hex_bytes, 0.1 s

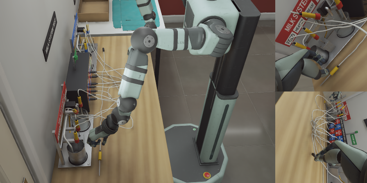R -24 970 1309, -28 94 19, -61 -2 -79, 0, tips 14 35 106, 15 46 106, 6 38 53, -8 36 47. L -150 957 714, 2 100 -1, 100 -2 5, 21, tips 13 -23 104, 20 -57 105, 5 -56 105, -9 -33 55. Base. Camera 1039, 1 68 73, 100 -1 0

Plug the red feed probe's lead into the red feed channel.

85884184D8407F988DFFF800800800800800800800800800800800800800800800800800800BB0800800800800800800800800800800800800800800800
